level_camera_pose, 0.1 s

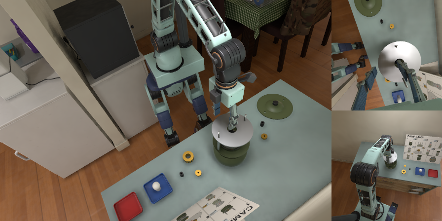R 91 634 440, -1 100 -1, 50 0 -86, 70. Base. Camera 1706, -16 77 62, 98 20 0
R523658360499600499550500414070 B500500500

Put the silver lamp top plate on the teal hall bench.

R523660360499600499550500414070
